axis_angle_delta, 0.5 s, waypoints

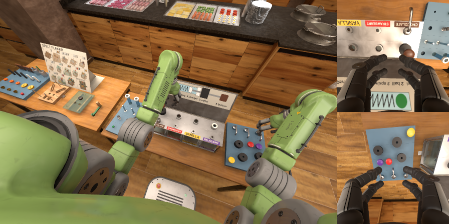R 494 -380 236, 0 0 -100, 4 100 0, 46, tips 18 -31 147, 18 31 146, -18 31 146, -18 -31 146. L 529 135 266, 1 -1 -100, 4 100 -1, 26, tips 18 21 147, 18 -21 147, -18 -20 147, -18 21 146. Base. Camera 101 19 832, 52 16 -84, 28 -96 0

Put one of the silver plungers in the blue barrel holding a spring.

right position: 0.0 0.0 0.0; rotation: -1.00 -0.09 -0.02 0.1; gripper: 4.6; thumb: 0.0 0.0 -0.1; index: 0.0 0.1 0.0; middle: 0.0 0.1 0.0; ring: 0.0 -0.1 0.0
left position: 0.1 13.6 -5.0; rotation: 0.92 0.40 -0.01 0.6; gripper: 2.6; thumb: 0.0 0.0 0.0; index: 0.0 0.0 0.0; middle: 0.0 0.0 0.0; ring: 0.0 0.0 0.0
base: -0.1 0.0 0.0
